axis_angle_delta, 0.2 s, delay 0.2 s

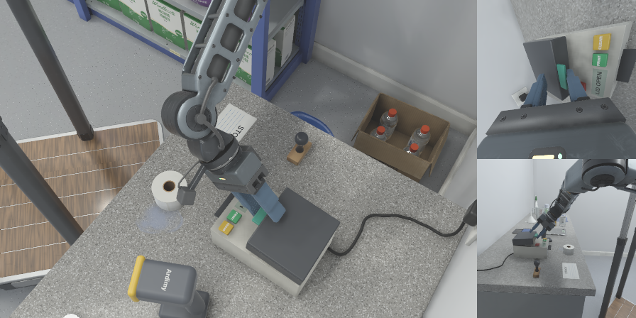R 603 -571 132, 47 -48 -74, -53 52 -67, 40. Camera 502 -913 948, 8 48 -87, 98 -18 -1

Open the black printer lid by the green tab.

position: 2.6 -2.5 5.4; rotation: 0.75 0.66 -0.01 3.6; gripper: 4.0
